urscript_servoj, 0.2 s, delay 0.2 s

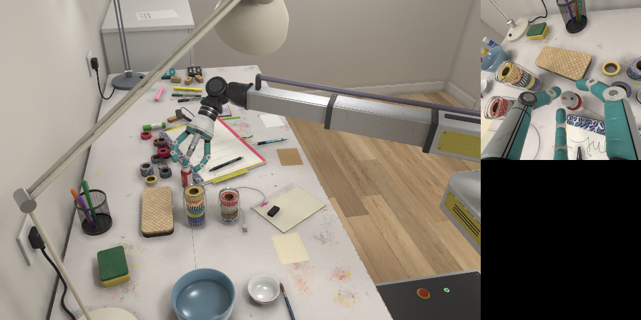R joints -58 246 225 51 -84 65, 378 899 100, -60 50 -62, 74 5 -68, 41, tips 0 -8 147, 31 18 147, -36 21 147. Torso joints 523. Camera -618 906 802, 80 -14 -58, -17 -99 0
servoj([-1.0198, 0.246, 0.225, 0.8945, -1.4613, 1.1286])
rq_move(182)
set_thumb([0.000, -0.008, 0.147])
set_index([0.031, 0.018, 0.147])
set_middle([-0.036, 0.021, 0.147])
set_torso([0.523])

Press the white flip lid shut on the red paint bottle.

servoj([-1.0086, 0.249, 0.228, 0.8676, -1.4711, 1.1236])
rq_move(181)
set_middle([-0.035, 0.021, 0.147])
